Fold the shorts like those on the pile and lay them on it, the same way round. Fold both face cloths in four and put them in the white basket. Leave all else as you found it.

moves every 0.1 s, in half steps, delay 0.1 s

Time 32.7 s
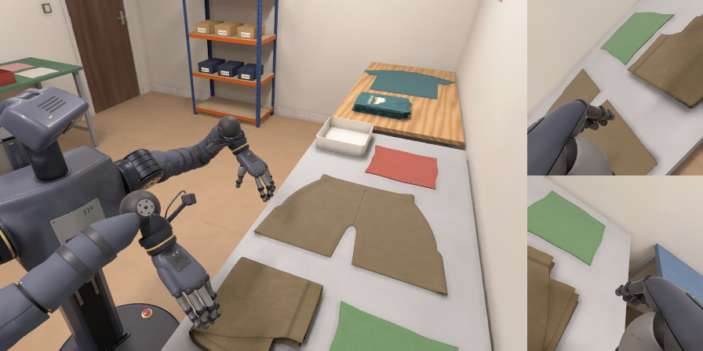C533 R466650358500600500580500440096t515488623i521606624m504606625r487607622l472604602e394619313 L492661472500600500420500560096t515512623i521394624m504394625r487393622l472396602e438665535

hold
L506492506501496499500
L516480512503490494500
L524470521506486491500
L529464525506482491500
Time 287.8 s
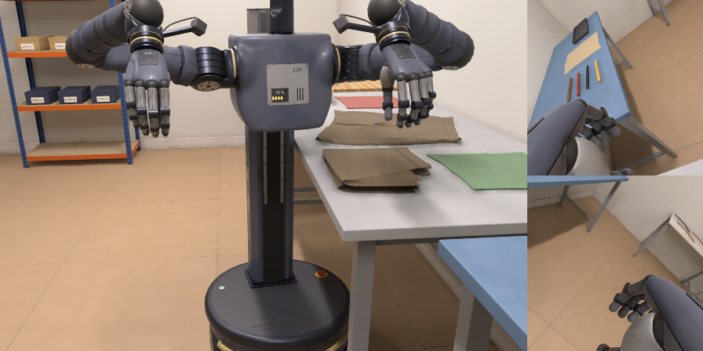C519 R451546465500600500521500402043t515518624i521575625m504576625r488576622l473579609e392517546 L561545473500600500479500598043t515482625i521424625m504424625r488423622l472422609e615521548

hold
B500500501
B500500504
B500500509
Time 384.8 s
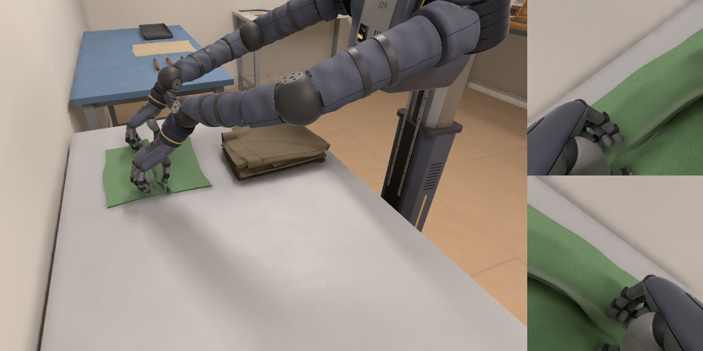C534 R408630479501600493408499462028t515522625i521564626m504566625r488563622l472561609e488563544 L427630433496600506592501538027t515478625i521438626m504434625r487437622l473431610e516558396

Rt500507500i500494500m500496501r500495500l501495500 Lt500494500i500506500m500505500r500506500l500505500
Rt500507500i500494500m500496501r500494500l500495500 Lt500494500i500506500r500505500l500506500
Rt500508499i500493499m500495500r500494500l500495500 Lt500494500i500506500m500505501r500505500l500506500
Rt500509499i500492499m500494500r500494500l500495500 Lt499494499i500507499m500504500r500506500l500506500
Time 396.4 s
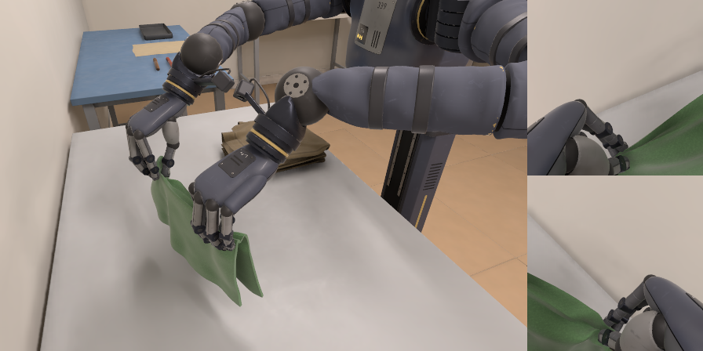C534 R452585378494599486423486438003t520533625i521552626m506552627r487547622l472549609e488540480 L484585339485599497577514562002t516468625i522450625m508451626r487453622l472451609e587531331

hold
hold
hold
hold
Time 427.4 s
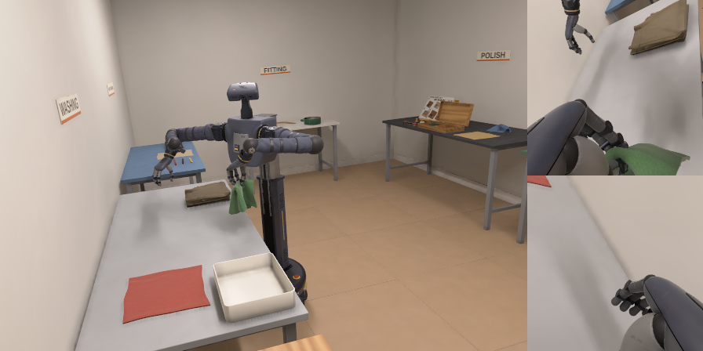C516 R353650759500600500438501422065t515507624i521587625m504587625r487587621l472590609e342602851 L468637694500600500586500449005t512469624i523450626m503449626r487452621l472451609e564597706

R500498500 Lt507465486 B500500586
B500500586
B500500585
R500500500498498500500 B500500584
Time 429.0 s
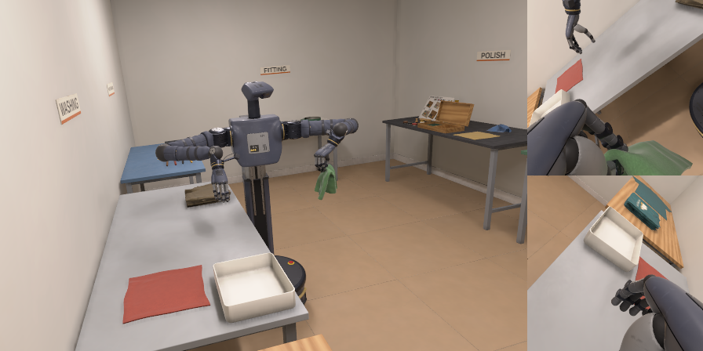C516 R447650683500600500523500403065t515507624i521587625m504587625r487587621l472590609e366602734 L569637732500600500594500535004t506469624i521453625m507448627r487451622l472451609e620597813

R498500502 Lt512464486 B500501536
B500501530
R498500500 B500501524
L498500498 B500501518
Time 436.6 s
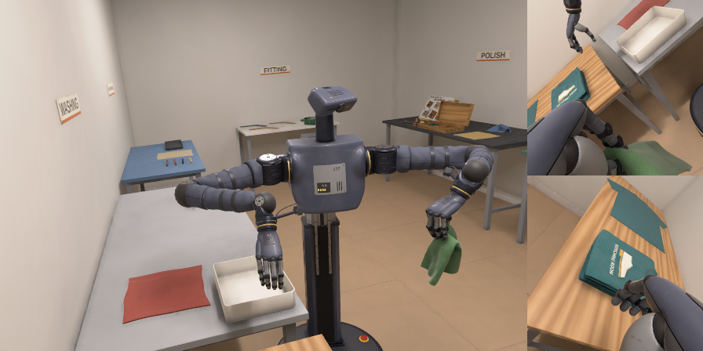C516 R491650502500600500501500400065t515507624i521587625m504587625r487587621l472590609e422602575 L621637522500600500599500514004t508469625i522453625m508447627r487451622l472451609e688597584

B500500425
B500500423
B500500420
L500500500500502500500 B500500418
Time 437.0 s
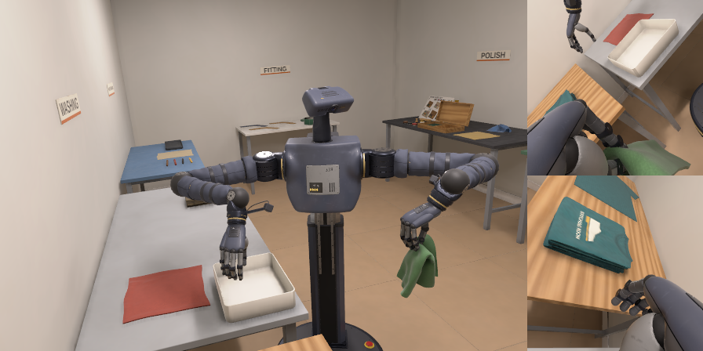C516 R464650519500600500478500402065t515507624i521587625m504587625r487587621l472590609e413602607 L596637509500600500600500491005t509469625i522452625m508448627r487452622l472451609e674597554

B500500416
B500500415
B500500414
B500500414
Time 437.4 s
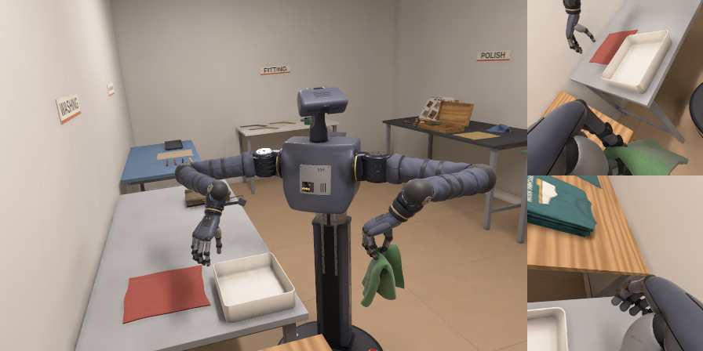C516 R440650545500600500454500411065t515507624i521587625m504587625r487587621l472590609e413602643 L564637502500600500594500465005t511469625i522451625m508448627r487452622l472451609e651597525

B500500414
B500500415
B500500416
Li497519491 B500500418
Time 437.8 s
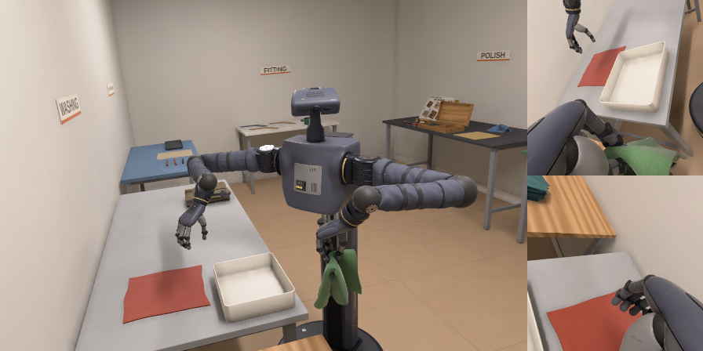C516 R423650577500600500433500426065t515507624i521587625m504587625r487587621l472590609e422602679 L532637504500600500582500442005t513469625i522451625m507448627r487452622l472451609e622597503

B500500420
B500500422
Lt505463484 B500500424
B500500428
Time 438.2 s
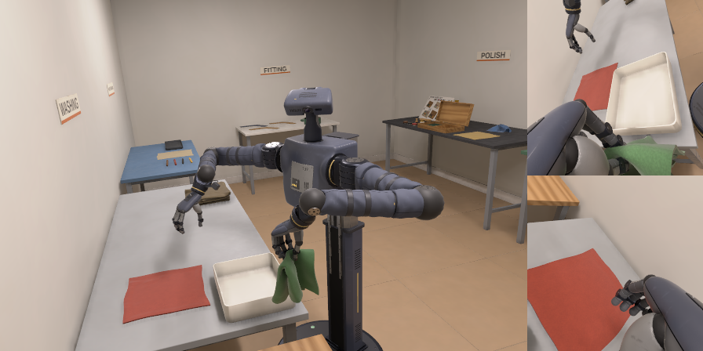C516 R415650609500600500417500444065t515507624i521587625m504587625r487587621l472590609e438602708 L503637512500600500566500425005t514470625i521451625m507449627r487452621l472451609e591597491

B500500432
B500500436
B500500440
B500500444
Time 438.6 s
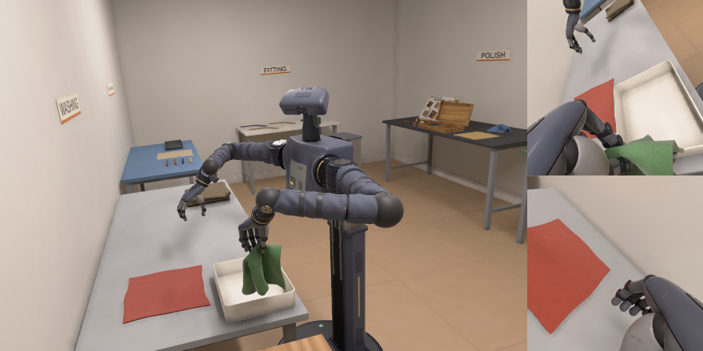C516 R414650638500600500408500462065t515507624i521587625m504587625r487587621l472590609e456602729 L481637525500600500549500413005t515470625i521450625m507449627r487452621l472451609e563597486

B500500449
B500500454
R500500498 B500501460
Lt503463484 B500501466
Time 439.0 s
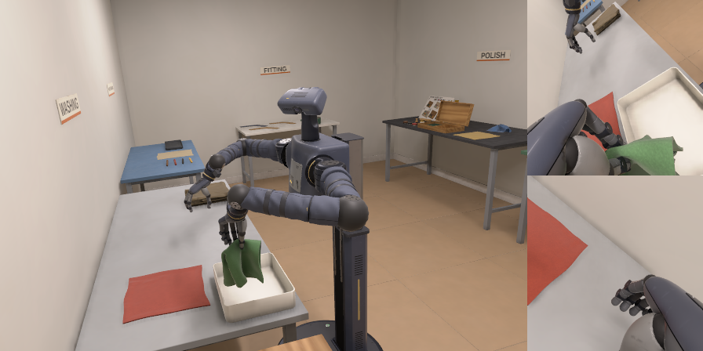C516 R417650658500600500403500476065t515507624i521587625m504587625r487587621l472590609e471602742 L467637537500600500535500406005t516470625i521450625m507450627r487452621l472451609e543597486

L502500498 B500501471
B500501477
B500501483
R500498498 L502498500 B500501489
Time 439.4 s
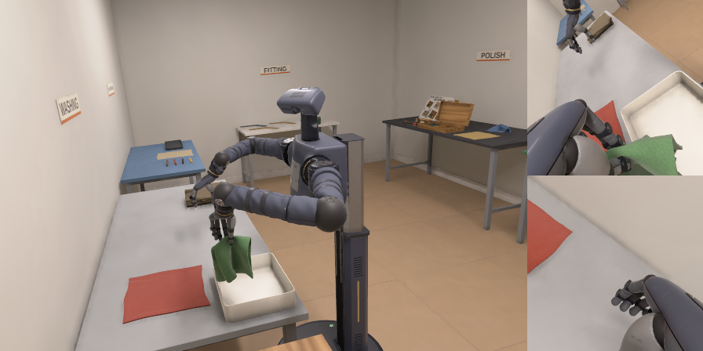C516 R420650669500600500401500484065t515507624i521587625m504587625r487587621l472590609e480602747 L460637544500600500528500404005t517470625i521450625m507450627r487452621l472451609e533597487

hold
hold
hold
B500500500
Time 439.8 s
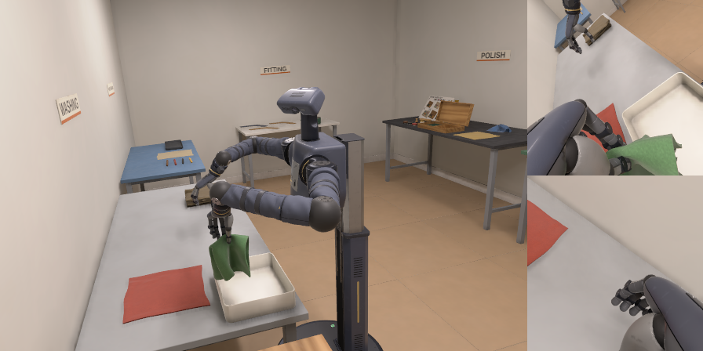C516 R421650671500600500401500486065t515507624i521587625m504587625r487587621l472590609e481602748 L459637545500600500526500404005t517470625i521450626m507450627r487452621l472451609e532597487

hold
hold
hold
hold
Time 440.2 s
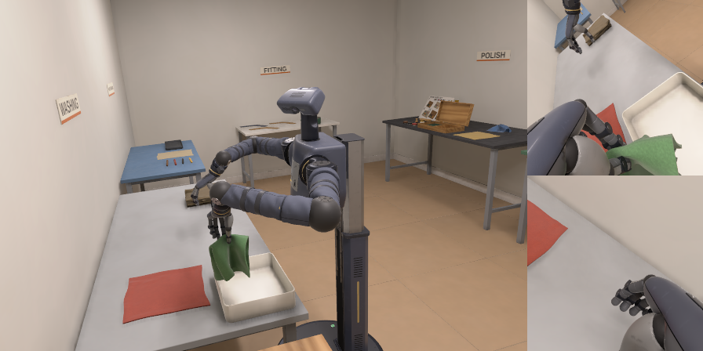C516 R421650671500600500401500486065t515507624i521587625m504587625r487587621l472590609e481602748 L459637545500600500526500403005t517470625i521450626m507450627r487452621l472451609e532597487

hold
L523504487
L546508477498500500500
L555512473498498500500
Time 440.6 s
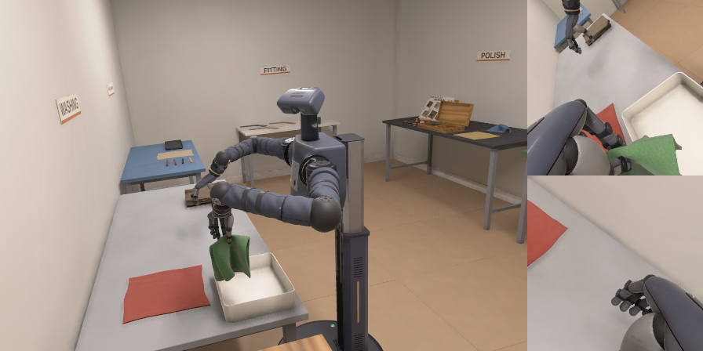C516 R420650671500600500401500486065t515507624i521587625m504587625r487587621l472590609e481602748 L462638543500600500526500403005t517470625i521450626m507450627r487452621l472451609e538597486

L552514476498498500500
L544520481496498498500
L537524486
L531526492496500498500
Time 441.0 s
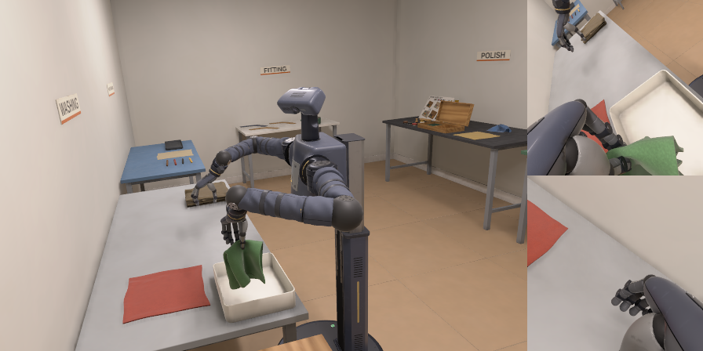C516 R421649671500600500401500486065t515507624i521587625m504587625r487587621l472590609e481602748 L472642538500600497528497404005t517470625i521450625m507450627r487452621l472451609e549597486

L530528497496500498500
L527534503494500497500
L523540505494500497500
L517544506494500499500
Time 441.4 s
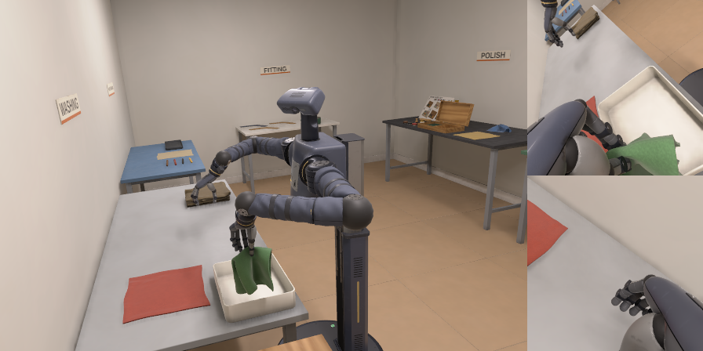C516 R421649671500600500401500486065t515507624i521587625m504587625r487587621l472590609e481602748 L479649538502600493528493404005t517470625i521450625m507450627r487452621l472451609e554597487

L511546507494500499500
L503544510494500499500
L497540512496500498500
L494536521
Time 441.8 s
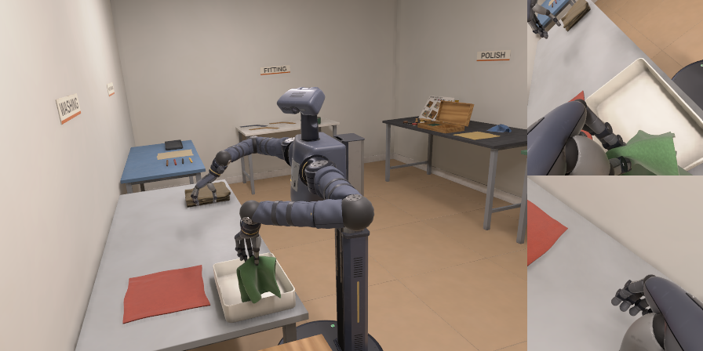C516 R421649671500600500401500486065t515507624i521587625m504587625r487587621l472590609e481602748 L480658539503599489528489405005t517470625i521450625m507450626r487452621l472451609e552598487

L492534531498500500500
L490532537496500500500
L488532540
L488532538498500500500m498511494
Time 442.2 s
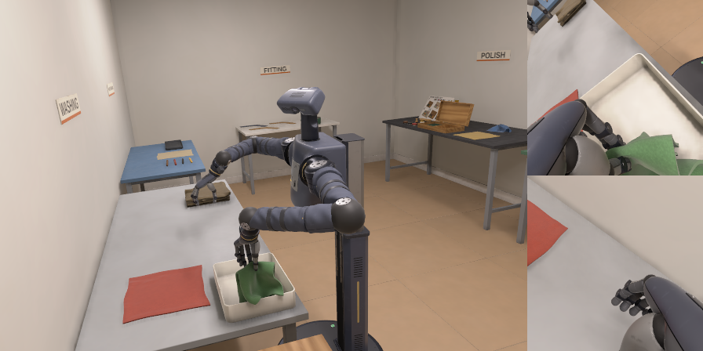C516 R421650671500600500401500486065t515507624i521587625m504587625r487587621l472590609e481602748 L478666546504599487528487405005t517470625i521450625m507450626r487453621l472451609e544600486

L490532535
L492530533
L492530533
L490530531e462512504
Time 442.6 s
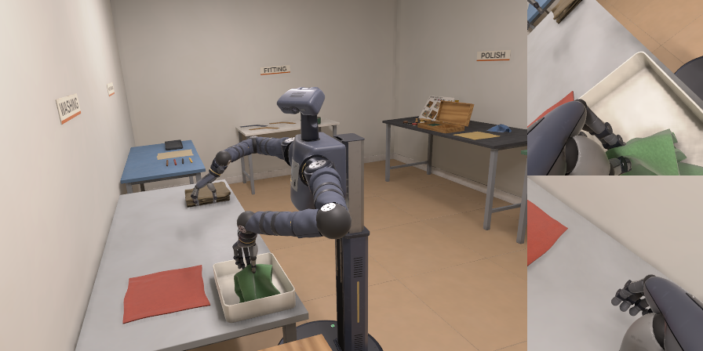C516 R421650671500600500401500486065t515507624i521587625m504587625r487587621l472590609e481602748 L476673554504599487528486405005t517470625i521450625m507450626r487453621l472451609e536604487

L492532531502500500500e460508507
L490530531
L492530531502500502500
L493530531
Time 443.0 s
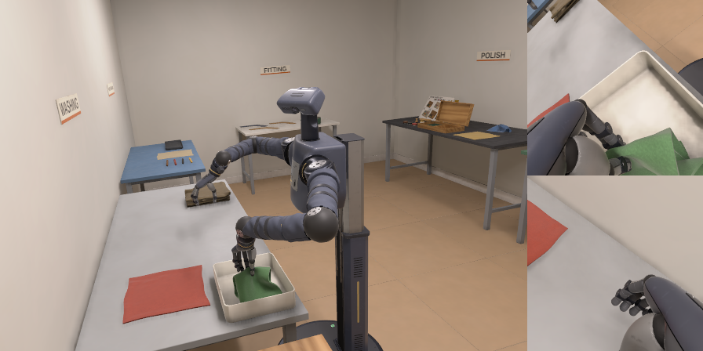C516 R421650671500600500401500486065t515507624i521587625m504587625r487587621l472590609e481602748 L474680561504599488528487405005t517470625i521450625m507450626r487453621l472451609e528606488

L492528531502500502500
L491526529
L491526527502500502500
L493524527504500502500
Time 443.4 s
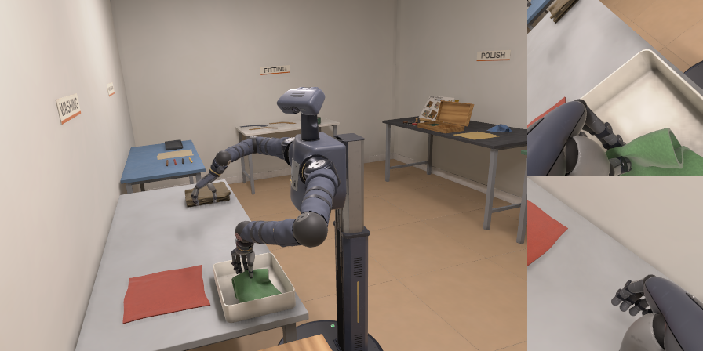C516 R421650671500600500401500486065t515507624i521587625m504587625r487587621l472590609e481602748 L472686567503599489528488405005t517470625i521450625m507450626r487452621l472451609e521610490

L493522527504500502500
L493522527504500502500
L493522525504500502500
L493520525504500502500
